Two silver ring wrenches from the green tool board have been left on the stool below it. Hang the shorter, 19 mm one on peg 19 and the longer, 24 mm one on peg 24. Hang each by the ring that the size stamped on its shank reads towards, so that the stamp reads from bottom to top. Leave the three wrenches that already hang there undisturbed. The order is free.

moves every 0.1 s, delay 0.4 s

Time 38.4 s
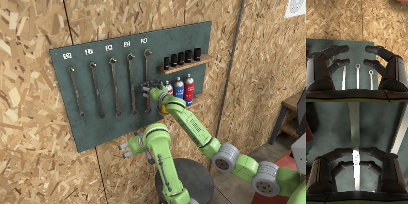C534 R497635499447501585415500447012t518484630i518512630m482512630r482484630e584677409 L480666417455571555421498439033t519524631i518475630m482476630r482524630e535687350

hold
Rt500510494i500484490m500485491r500516491
Rt500500499i500499500m500499500r500501500
Rt500499500i500501500m500501500r500499500
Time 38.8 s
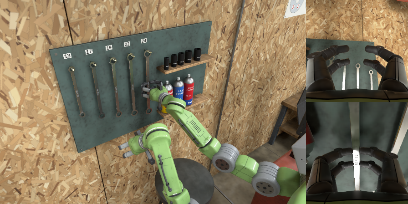C534 R497636499447501585415500447012t518485630i518512630m482512630r482484630e584678409 L480666416455571555421498439033t519524631i518475630m482476630r482524630e535687350

Rt500498500i500502500m500502500r500498500
Rt500497500i500503500m500503500r500497500
Rt500494500i500508500m500508500r500493500
Rt500490500i500513500m500513500r500489500
Rt500492501r500491500
Rr500496500
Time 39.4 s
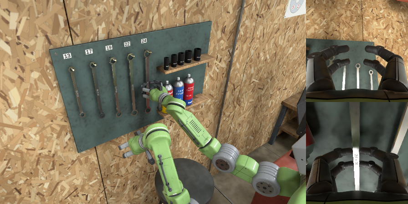C534 R497636499447501585415500447014t518483630i518513630m482513630r482483630e584678409 L480666416455571555421498439033t519524631i518475630m482476630r482524630e535687350

hold
hold
hold
R503499498
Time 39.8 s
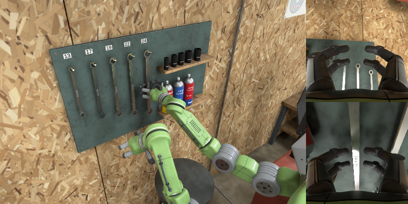C534 R497636499447501585415500447034t518474630i518524631m482524630r482474630e584678409 L480666416455571555421498439033t519524631i518475630m482476630r482524630e535687350

R505499496
R507499491
R511499485
R515500479
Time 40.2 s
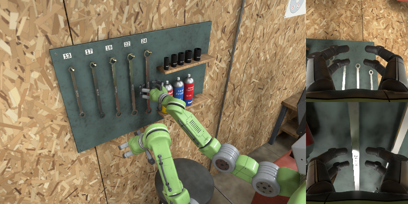C534 R497636499447501585415500447038t518473631i518527631m482527630r482473630e584678409 L480666416455571555421498439033t519524631i518475630m482476630r482524630e535687350

R519500473
R522501467
R525502462
R525504462
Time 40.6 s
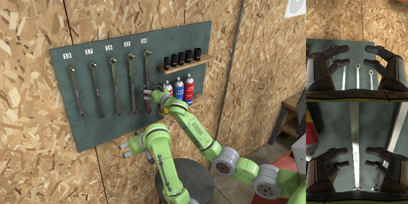C534 R501636493447501585415500447038t518473631i518527631m482527630r482473630e585683406 L480666416455571555421498439033t519524631i518475630m482476630r482524630e535686350

R523505464
R520505470
R516505476
R512505483
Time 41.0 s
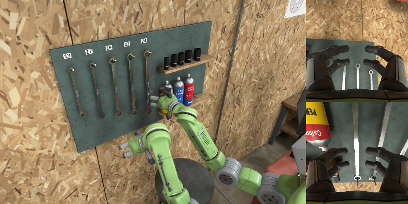C534 R509637481447501585415500447038t518473631i518527631m482527630r482473630e587692402 L480666416455571555421498439033t519524631i518475630m482476630r482524630e535686350

R508504489
R505502494
hold
hold
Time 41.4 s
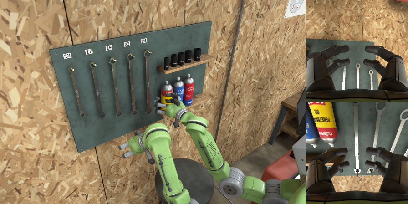C534 R516640469447501585415500447038t518473631i518527631m482527630r482473630e590700395 L480666416455571555421498439033t519524631i518475630m482476630r482524630e535686350

hold
hold
hold
hold
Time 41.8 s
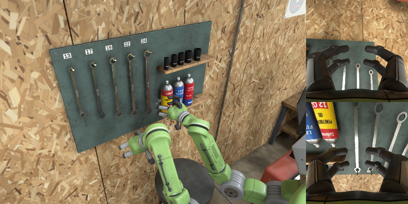C534 R517641467447501585415500447038t518473631i518527631m482527630r482473630e591702393 L480666416455571555421498439033t519524631i518475630m482476630r482524630e535687350

hold
hold
hold
hold
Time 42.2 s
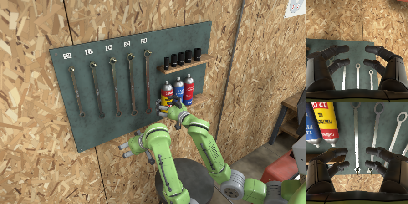C534 R517640467447501585415500447038t518473631i518527631m482527630r482473630e591702393 L480666416455571555421498439033t519524631i518475630m482476630r482524630e535687350

hold
hold
